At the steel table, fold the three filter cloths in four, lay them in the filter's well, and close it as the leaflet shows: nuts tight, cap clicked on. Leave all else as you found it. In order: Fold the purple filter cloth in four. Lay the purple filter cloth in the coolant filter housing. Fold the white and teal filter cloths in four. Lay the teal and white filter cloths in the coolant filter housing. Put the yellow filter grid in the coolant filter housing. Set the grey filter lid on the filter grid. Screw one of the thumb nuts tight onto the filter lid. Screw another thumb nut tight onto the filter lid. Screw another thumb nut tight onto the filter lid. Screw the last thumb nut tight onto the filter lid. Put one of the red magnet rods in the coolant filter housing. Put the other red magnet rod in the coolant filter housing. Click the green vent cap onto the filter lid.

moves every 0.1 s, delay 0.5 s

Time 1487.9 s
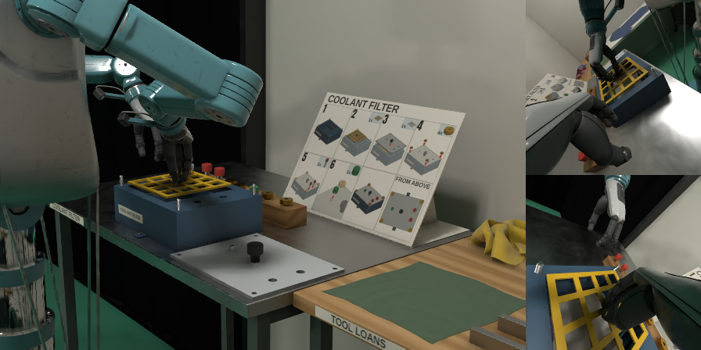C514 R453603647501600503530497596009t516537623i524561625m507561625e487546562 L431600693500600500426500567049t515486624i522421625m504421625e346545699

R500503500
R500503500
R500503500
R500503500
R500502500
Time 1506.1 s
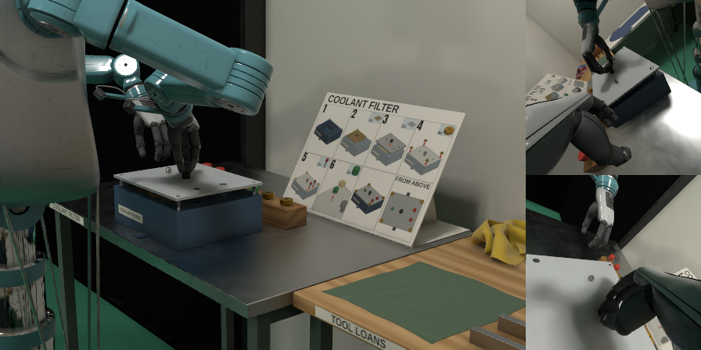C514 R458596643502600503529496596023t515530623i523567625m505568625e492540557 L431600693500600500426500567049t515486624i522421625m504421625e346545699

hold
hold
R499499500
R499501500
R500502500
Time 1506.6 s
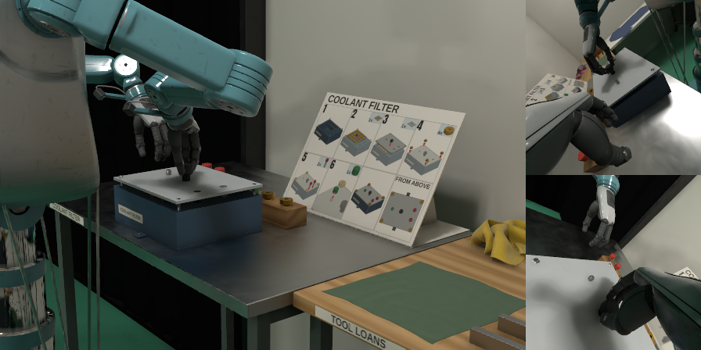C514 R458597643501600503529496596023t515530624i523567625m505568625e491541557 L431600693500600500426500567049t515486624i522421625m504421625e346545699

R500501500
R500501500
R499502500
R499501499501500500500
R499500499
R500500500
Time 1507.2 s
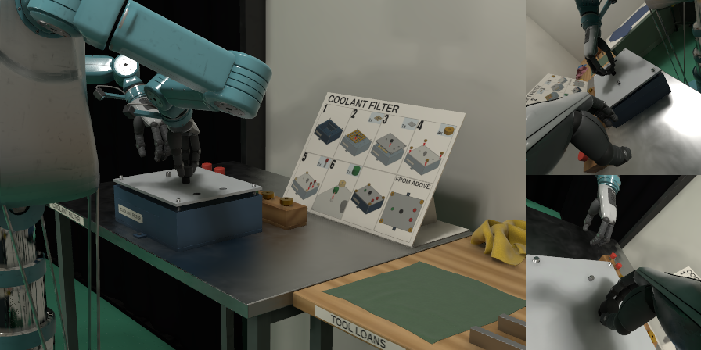C514 R458598643501600503529497596023t515530624i523567625m505568625e491541557 L431600693500600500426500567049t515486624i522421625m504421625e346545699

R500501500
R500501500
R500502500
hold
hold
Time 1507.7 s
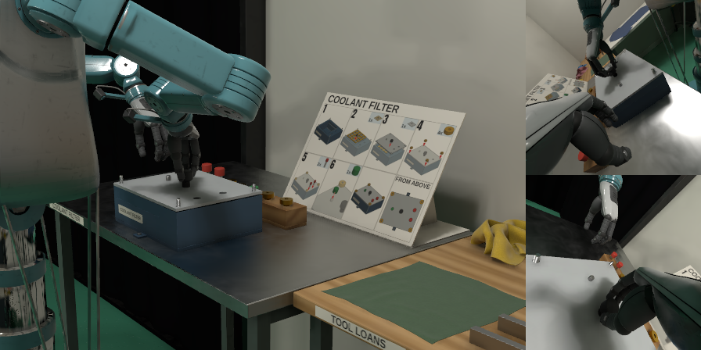C514 R457600643501600504529496596023t515530624i523567625m505568625e490543557 L431600693500600500426500567049t515486624i522421625m504421625e346545699

R500501500
R500500500t501524491i499488496m501488495
Rt501521493i499489497m501489496
R500502500t500515495i499492498m501492497
Rt500505499i499498500m500497499
R499501500t500499500i499501500m499500500
R499500500i500501500m499501500
R500499500i500501500
R500494500t500500499i500501500m500501500e503493502
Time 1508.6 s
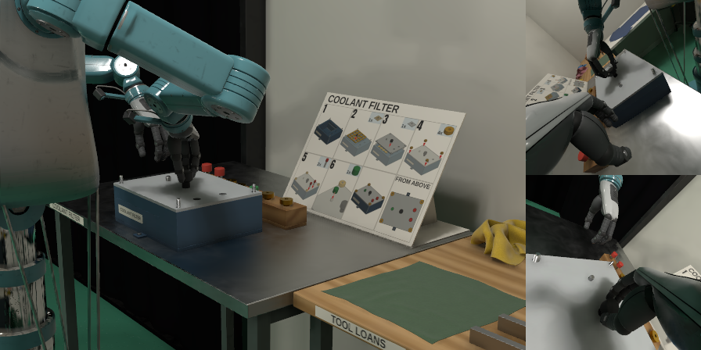C514 R457601643501600504529496596023t515530624i523567625m506568624e490543557 L431600693500600500426500567049t515486624i522421625m504421625e346545699

R500488500t500497500i500504500m500503500
R500485500t500488500i500510500m501510500
R503484500499499501500i500508500m501509500
R514481501497497501500t501492500i501504500m501505500
R522480503496495501500m501500500
R517486503
R507495501499498500500
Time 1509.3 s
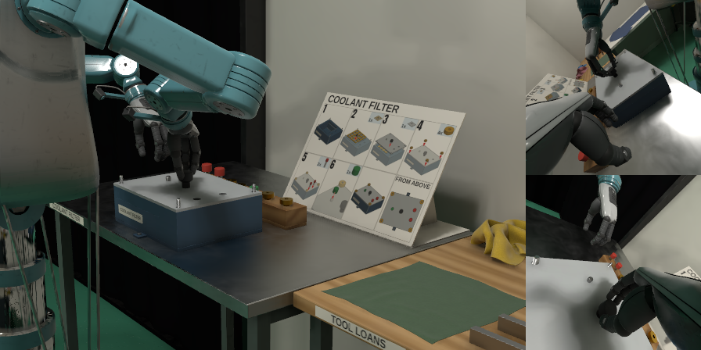C514 R457598643502600504529496596029t515526623i523570625m505571625e491541557 L431600693500600500426500567049t515486624i522421625m504421625e346545699

hold
R500500500500500500500
R503500500500500500500
R517501501500497500500
R533502501500494500500
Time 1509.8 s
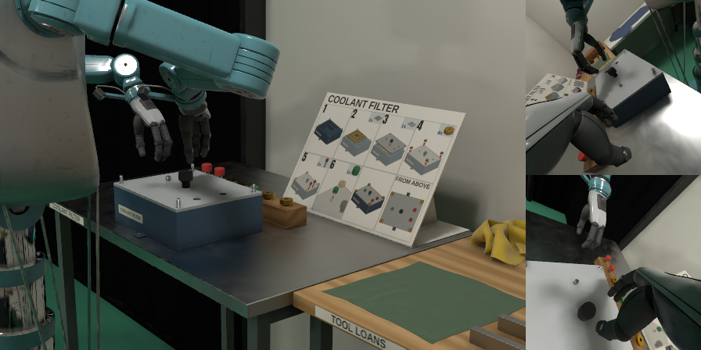C514 R464589644500600500524500597047t515516624i524577625m506578625e495533557 L431600693500600500426500567049t515486624i522421625m504421625e346545699

R541503501500493500500
R542503500500493500500
R542503501500493500500e506485492
R542503501500493500500
R542502501500494500500
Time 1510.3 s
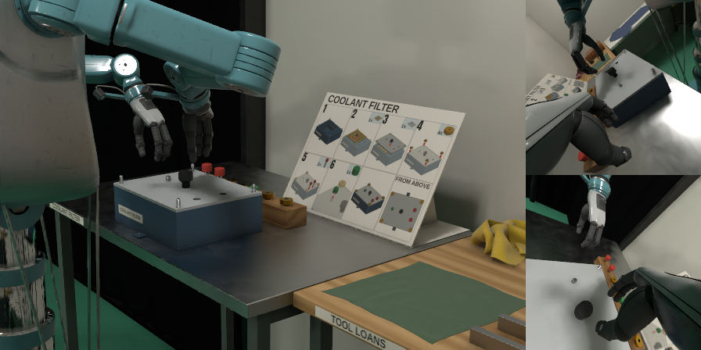C514 R467589644500600500522500598046t515516624i524577625m507578625e496532555 L431600693500600500426500567049t515486624i522421625m504421625e346545699

R541503501501494500500
R536511502501493500500t500504500i499498500m500499500
R531519503500493500500t500501500i500499500
R528523504500494500500t500503500i500499500
R526523504500495499500t500499500
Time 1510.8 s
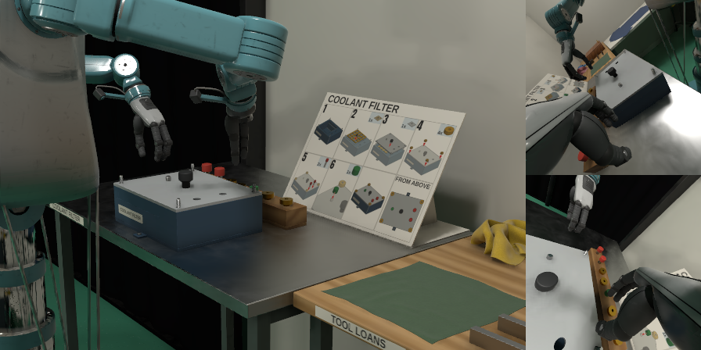C514 R487591644500600500510500599046t515516624i524577625m507578625e499526551 L431600693500600500426500567049t515486624i522421625m504421625e346545699

R518521502500497499500
R508518501
R504516500
R503514501
R502509501
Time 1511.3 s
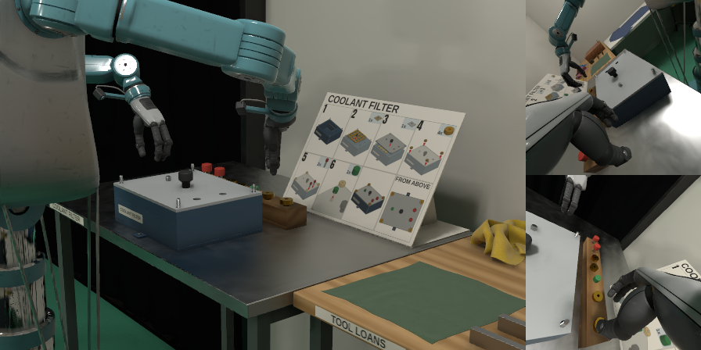C514 R508598646499600500497500600044t516518624i524576625m506577625e497529555 L431600693500600500426500567049t515486624i522421625m504421625e346545699

hold
hold
hold
R500506499t500501500
R500511499t500506500i500497500m500498500
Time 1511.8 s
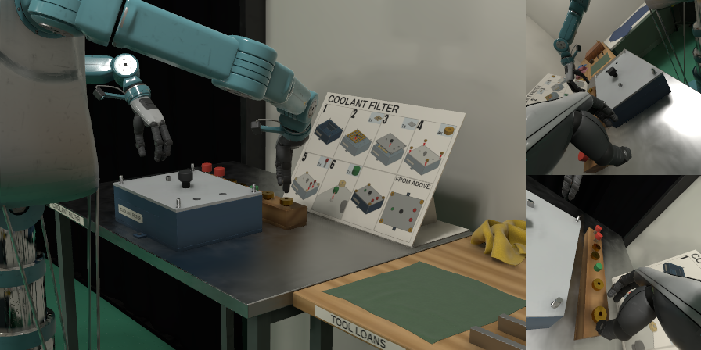C514 R513608647500600500495500600044t515517624i524576625m506577625e493535560 L431600693500600500426500567049t515486624i522421625m504421625e346545699

R500513500t500501500i500499500m500499500
R500512500t500507500i499496500m500497500
R500509500t500500501i500499500m500499500
R500505500t500502500i500499500
R501503500t500508499i500496500m500496500
